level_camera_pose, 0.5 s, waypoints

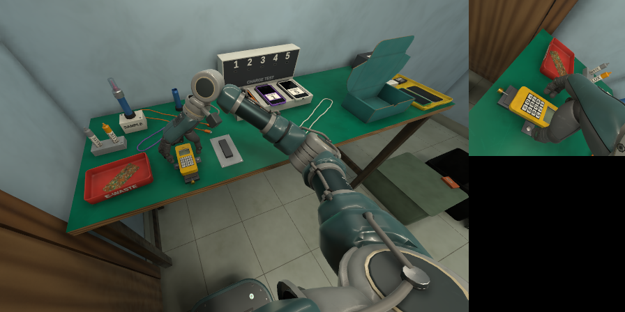R -154 410 354, 0 100 0, -93 0 -36, 68, tips 15 5 124, 23 88 126, 7 89 125, -10 41 64, -22 40 56. Camera 454, 0 76 65, 100 0 0
R462602339500600500407500464068t500500500i500500500m500500500r500500500l500500500

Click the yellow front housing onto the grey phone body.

R470585339500600500407500464072t500498500i500501500m500502500r500500503l501500503
